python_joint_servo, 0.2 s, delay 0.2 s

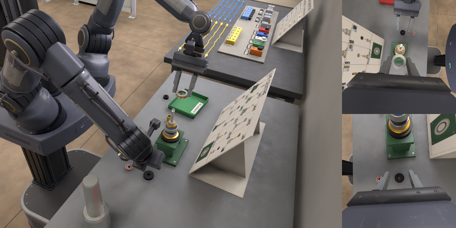R joints -2 41 -10 98 24 45 67, 485 -134 67, 0 50 -87, 100 0 0, 54. L joints -32 33 -30 86 28 66 84, 503 61 233, 0 -49 -87, -100 -1 0, 41. Torso joints 482. Base. Camera 715 -659 747, -25 73 -64, 92 38 8
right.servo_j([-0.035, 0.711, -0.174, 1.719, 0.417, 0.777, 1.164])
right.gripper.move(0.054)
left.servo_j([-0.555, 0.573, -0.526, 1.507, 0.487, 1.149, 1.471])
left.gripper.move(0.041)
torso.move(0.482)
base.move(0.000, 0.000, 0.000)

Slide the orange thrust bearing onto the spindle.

right.servo_j([0.017, 0.766, -0.159, 1.723, 0.433, 0.726, 1.101])
left.servo_j([-0.623, 0.646, -0.498, 1.541, 0.535, 1.038, 1.513])
left.gripper.move(0.031)
